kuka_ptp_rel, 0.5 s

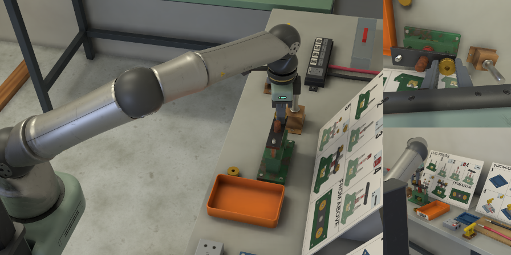R joints 87 55 56 67 -44 78 -139, 366 -553 132, 0 0 -100, 97 23 0, 27. Torso joints 511. Base. Camera -672 -724 1132, 66 26 -70, 29 -95 -8

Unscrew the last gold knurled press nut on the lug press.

PTP_REL {A1 -1.58, A2 -1.71, A3 -4.12, A4 0.06, A5 3.39, A6 -1.45, A7 21.19}
GRIP(37.8)
